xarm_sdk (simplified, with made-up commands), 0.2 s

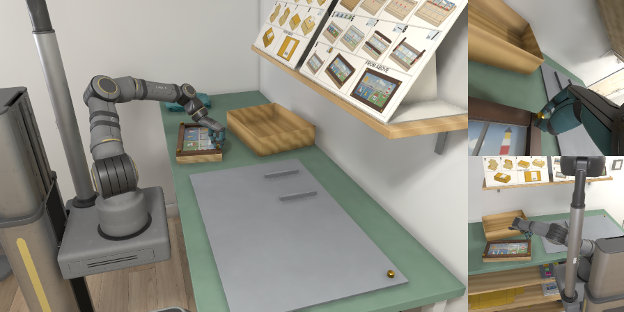R 394 304 61, 4 -4 -100, 77 -64 5, 3, tips 13 28 105, 13 49 105, 6 38 53. Base. Camera 183 -889 631, 20 87 -45, 97 -24 -3
arm.set_servo_cartesian([393.8, 303.9, 61.2, 177.1, 0.2, 50.0])
arm.set_gripper_position(28)
arm.move_thumb(12.6, 28.3, 104.5)
arm.move_index(13.1, 49.3, 105.4)
arm.move_middle(5.7, 37.8, 52.7)
base.move(0.0, 0.0, 0.0)

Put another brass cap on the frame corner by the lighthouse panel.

arm.set_servo_cartesian([394.5, 305.1, 60.0, 177.0, 0.2, 50.0])
arm.set_gripper_position(0)
arm.move_thumb(13.7, 42.9, 99.5)
arm.move_index(15.2, 36.0, 100.4)
arm.move_middle(5.7, 37.8, 52.5)
